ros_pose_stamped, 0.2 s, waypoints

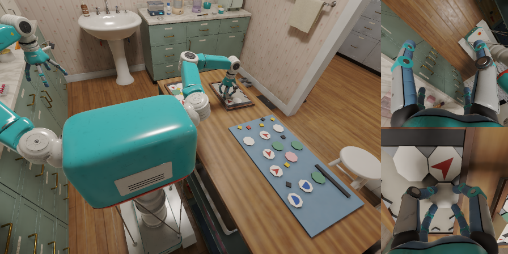R 342 -649 46, -1 0 -100, 76 64 0, 43, tips 0 -27 123, 29 0 123, 0 30 123, -30 0 123. L 499 282 274, 0 0 -100, 0 -100 0, 126, tips 0 73 123, 73 0 123, 0 -73 123, -73 0 123. Base. Camera -433 13 768, 60 -32 -74, -41 -91 6
right_pose: {position: {x: 0.3422, y: -0.6488, z: 0.0459}, orientation: {x: -0.421, y: -0.907, z: 0.000, w: 0.005}}
right_gripper: {position: 0.0431}
right_thumb: {thumb_x: 0.0000, thumb_y: -0.0270, thumb_z: 0.1230}
right_index: {index_x: 0.0292, index_y: 0.0000, index_z: 0.1231}
right_middle: {middle_x: 0.0000, middle_y: 0.0295, middle_z: 0.1234}
right_ring: {ring_x: -0.0298, ring_y: 0.0000, ring_z: 0.1232}
left_pose: {position: {x: 0.4987, y: 0.2823, z: 0.2735}, orientation: {x: 1.000, y: 0.000, z: -0.001, w: 0.000}}
left_gripper: {position: 0.1261}
left_thumb: {thumb_x: 0.0000, thumb_y: 0.0727, thumb_z: 0.1231}
left_index: {index_x: 0.0728, index_y: 0.0000, index_z: 0.1231}
left_middle: {middle_x: 0.0000, middle_y: -0.0728, middle_z: 0.1231}
left_ring: {ring_x: -0.0728, ring_y: 0.0000, ring_z: 0.1231}
base: {forward: 0.0000, left: 0.0000, turn_left: 0.000}

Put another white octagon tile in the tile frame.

right_pose: {position: {x: 0.3423, y: -0.6496, z: 0.0368}, orientation: {x: -0.416, y: -0.909, z: 0.001, w: 0.008}}
right_gripper: {position: 0.0289}
right_thumb: {thumb_x: 0.0000, thumb_y: -0.0045, thumb_z: 0.1120}
right_index: {index_x: -0.0023, index_y: 0.0000, index_z: 0.1067}
right_middle: {middle_x: 0.0000, middle_y: -0.0045, middle_z: 0.1054}
right_ring: {ring_x: 0.0026, ring_y: 0.0000, ring_z: 0.1067}
left_pose: {position: {x: 0.4988, y: 0.2824, z: 0.2734}, orientation: {x: 1.000, y: 0.000, z: 0.000, w: 0.000}}
base: {forward: -0.0002, left: 0.0000, turn_left: 0.000}
